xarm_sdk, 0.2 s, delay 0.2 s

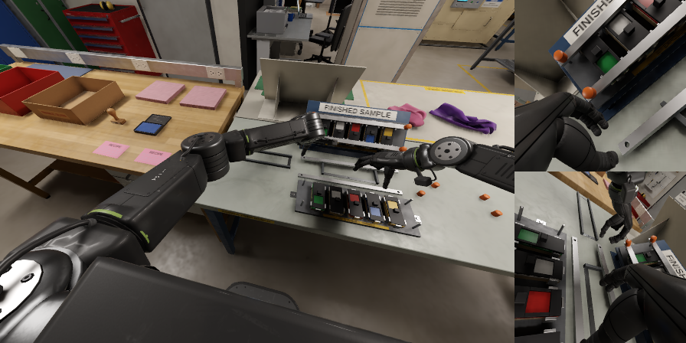R 537 -271 967, 0 0 -100, 60 80 0, 81, tips 13 -10 103, 20 88 104, 5 89 105, -8 34 56, -18 33 50. L 643 -53 938, 0 0 -100, -100 -2 0, 28, tips 12 -19 104, 20 -60 105, 6 -59 106, -8 -34 56, -18 -33 50. Base. Camera 128 15 1425, 60 14 -79, 22 -97 0
right.set_servo_cartesian([537.3, -271.0, 966.9, -179.9, -0.2, 143.4])
right.set_gripper_position(850)
right.move_thumb(13.0, -10.0, 103.4)
right.move_index(19.9, 88.4, 103.9)
right.move_middle(5.4, 89.4, 105.5)
right.move_ring(-7.9, 33.7, 55.7)
right.move_little(-18.1, 33.2, 50.0)
left.set_servo_cartesian([643.4, -52.6, 938.1, 180.0, 0.1, -88.6])
left.set_gripper_position(299)
left.move_thumb(12.5, -18.8, 104.4)
left.move_index(19.9, -60.0, 105.3)
left.move_middle(5.5, -59.4, 105.6)
left.move_ring(-8.2, -33.7, 55.8)
left.move_little(-17.5, -33.2, 50.1)
base.move(0.0, 0.0, 0.0)

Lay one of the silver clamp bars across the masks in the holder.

right.set_servo_cartesian([574.7, -320.1, 958.7, -180.3, -0.2, 126.7])
right.set_gripper_position(516)
right.move_thumb(12.6, 8.8, 104.6)
right.move_index(19.9, 65.0, 105.3)
right.move_middle(5.4, 69.4, 105.5)
right.move_ring(-7.9, 33.7, 55.8)
right.move_little(-17.8, 33.2, 49.5)
left.set_gripper_position(301)
left.move_thumb(12.4, -19.3, 104.5)
left.move_index(19.9, -60.2, 105.3)
left.move_ring(-8.2, -33.0, 55.3)
left.move_little(-18.1, -33.2, 49.8)
base.move(0.1, -0.2, 0.0)
